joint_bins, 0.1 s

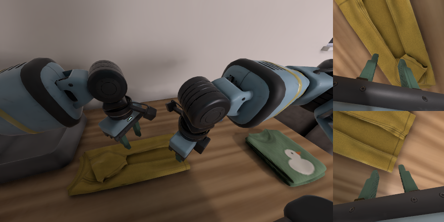R joints 139 39 -91 130 95 -90 58, 414 -131 849, 14 -1 -99, 53 -84 8, 43. L joints 134 19 -86 99 97 -92 -53, 496 22 864, 4 -6 -100, -72 69 -7, 43. Torso joints 254. Base. Head -16 38. Camera 242 -24 1166, 76 -21 -62, -27 -96 0

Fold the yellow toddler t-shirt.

128 126 128 127 129 128 139 99 127 122 129 119 129 126 113 100 128 128 128 128 128 128
